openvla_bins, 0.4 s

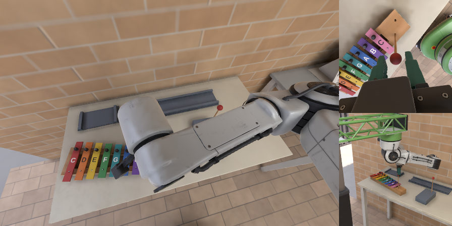R -42 132 412, 0 51 86, 82 49 -29, 36. Base. Camera 1422, 0 -51 -86

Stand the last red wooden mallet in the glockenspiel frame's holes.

166 93 124 128 128 128 105 128 128 128
